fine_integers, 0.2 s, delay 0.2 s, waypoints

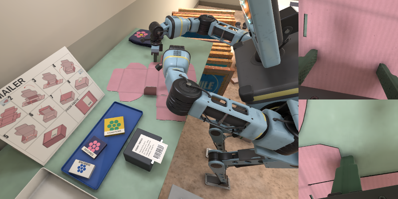R 636 -286 12, 1 1 -100, 18 -98 0, 0. L 485 -72 15, 1 0 -100, 16 -99 0, 99. Base. Camera 423 593 641, 19 -63 -75, -96 -27 -2
63589,-28622,1213,-31238,-2789,-87,0,48490,-7187,1485,-31311,-2500,-147,9852,0,0,0

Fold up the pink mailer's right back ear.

63728,-28375,2213,-30406,-2815,68,134,48486,-7109,368,-31291,-2486,-87,9935,-46,44,2
